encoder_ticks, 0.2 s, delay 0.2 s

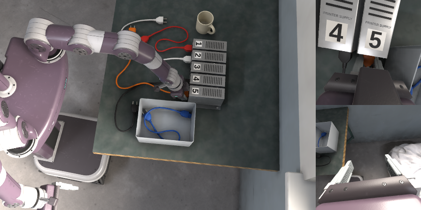R joints 67 -9 47 126 89 41 18, 297 -365 306, 68 7 -73, 17 -98 7, 94. L joints 2 86 -11 76 -10 7 13, 622 216 45, 35 4 -93, 10 -100 0, 29. Torso joints 888. Base. Camera 607 -397 1675, -6 31 -95, 98 19 0
2812,1948,2582,3481,3066,2512,2251,94,2074,3030,1926,2916,1935,2130,2195,29,888,0,0,2048

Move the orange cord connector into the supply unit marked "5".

2808,1949,2583,3479,3069,2510,2252,94,2074,3038,1923,2902,1948,2140,2182,50,888,-1,0,2048
